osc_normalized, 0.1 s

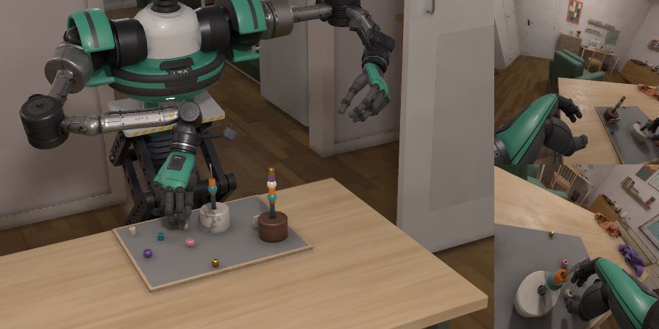R 518 -145 44, 0 0 -100, 71 -70 0, 30, tips 15 24 125, 24 69 126, 7 69 125, -10 40 66, -21 39 60. L 505 281 201, 6 -76 -64, -100 -9 1, 31, tips 15 -24 125, 24 -70 125, 6 -70 125, -10 -40 66, -21 -39 60. Base. Camera 2057 -626 884, -84 35 -41, 40 91 -4

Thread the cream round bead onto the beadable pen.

[-0.002, -0.002, -0.035, 0.008, 0.006, 0.000, 0.37, 0.000, 0.000, 0.000, 0.000, 0.000, 0.000, 0.000, 0.000, 0.000, 0.000, 0.000, 0.000, 0.000, 0.000, 0.000, 0.000, 0.000, 0.000, 0.000, 0.000, 0.000, 0.35, 0.000, 0.000, 0.000, 0.000, 0.000, 0.000, 0.000, 0.000, 0.000, 0.000, 0.000, 0.000, 0.000, 0.000, 0.000, 0.000, 0.000, 0.000]
